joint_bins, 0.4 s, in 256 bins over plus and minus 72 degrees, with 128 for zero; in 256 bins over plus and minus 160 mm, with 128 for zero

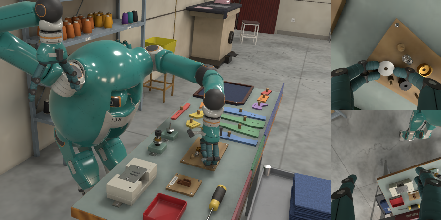R joints 79 139 -26 112 -44 105 109, 285 -419 1126, 0 0 -100, 0 100 0, 126, tips 0 -75 146, 12 74 147, -12 74 147. L joints 115 24 -71 57 -93 92 -162, 598 -30 858, 0 -1 -100, -78 62 0, 25, tips 0 23 129, 12 -20 131, -12 -18 130. Torso joints 380. Base. Camera 1158 -962 1495, -58 71 -39, 76 65 6

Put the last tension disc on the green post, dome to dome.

128 128 128 128 128 128 128 255 128 128 128 128 128 128 128 128 128 132 129 130 128 130 132 128 41 128 127 128 128 128 128 128 129 127 128 128 128 128
